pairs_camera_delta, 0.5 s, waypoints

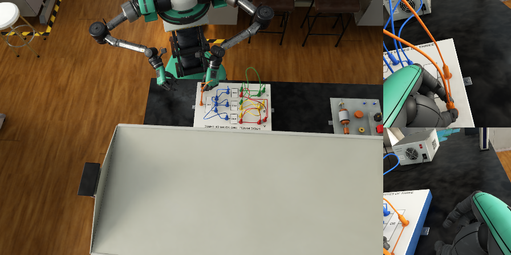R -83 -225 1501, 77 42 48, -26 89 -37, 12, tips 15 27 124, 15 66 125, 6 43 74, -10 40 66, -22 39 60. L 61 -218 1530, -36 40 85, -11 -92 39, 0, tips 16 -35 123, 16 -56 125, 7 -45 63, -10 -43 56, -22 -42 51. Base. Camera 1396, -8 -39 -92

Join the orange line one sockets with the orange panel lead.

R: position x=+0 y=+0 z=+0 grip=+1 thumb thumb_x=+0 thumb_y=+0 thumb_z=+0 index index_x=+0 index_y=+0 index_z=-1 middle middle_x=+0 middle_y=+0 middle_z=+0 ring ring_x=+0 ring_y=+0 ring_z=+0 little little_x=+0 little_y=+0 little_z=+0 | L: position x=+2 y=+5 z=+13 rotation rx=+0.3 ry=+0.2 rz=-0.1 grip=+1 thumb thumb_x=+3 thumb_y=-33 thumb_z=-17 index index_x=+7 index_y=+34 index_z=-20 middle middle_x=+0 middle_y=+0 middle_z=+0 ring ring_x=+0 ring_y=+0 ring_z=+0 little little_x=+1 little_y=+1 little_z=+0 | base forward=+0 left=+0 turn_left=+0.0
